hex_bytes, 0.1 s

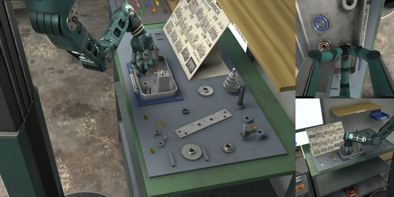R -30 1014 1346, 1 100 -5, -95 3 32, 17, tips 0 -15 150, 14 8 152, -16 9 152. Base. Camera 1941, -1 66 75, 100 1 0

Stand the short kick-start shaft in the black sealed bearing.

8018007CE800800800D718007C88078338218087DC8167FE800800800
